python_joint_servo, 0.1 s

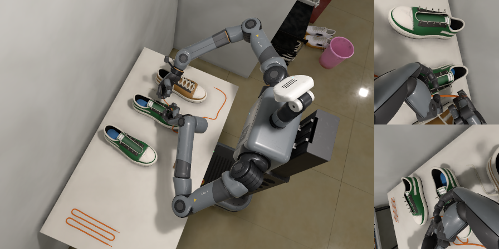R joints 57 68 -77 96 -43 39 -119, 524 -30 174, -28 95 -14, 53 4 -85, 0, tips 17 40 108, 24 51 109, 6 45 63, -14 43 56. L joints 32 44 -48 128 -161 75 1, 489 -16 141, 64 -72 -27, -30 -55 78, 4, tips 17 -32 108, 25 -61 109, 6 -44 75, -13 -40 67. Torso joints 657. Base. Camera 324 526 1452, 3 -35 -93, -92 -38 11
right.servo_j([0.998, 1.183, -1.347, 1.681, -0.744, 0.674, -2.073])
right.gripper.move(0.000)
right.move_thumb(0.017, 0.040, 0.108)
right.move_index(0.024, 0.051, 0.109)
right.move_middle(0.006, 0.045, 0.063)
right.move_ring(-0.014, 0.043, 0.056)
left.servo_j([0.554, 0.769, -0.834, 2.232, -2.813, 1.311, 0.021])
left.gripper.move(0.004)
left.move_thumb(0.017, -0.032, 0.108)
left.move_index(0.025, -0.061, 0.109)
left.move_middle(0.006, -0.044, 0.075)
left.move_ring(-0.013, -0.040, 0.067)
torso.move(0.657)
base.move(0.000, 0.000, 0.000)

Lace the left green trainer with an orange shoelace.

right.servo_j([0.996, 1.182, -1.346, 1.679, -0.742, 0.676, -2.076])
right.move_thumb(0.018, 0.046, 0.105)
right.move_index(0.024, 0.045, 0.105)
right.move_ring(-0.013, 0.043, 0.056)
left.servo_j([0.576, 0.729, -0.849, 2.180, -2.825, 1.304, 0.012])
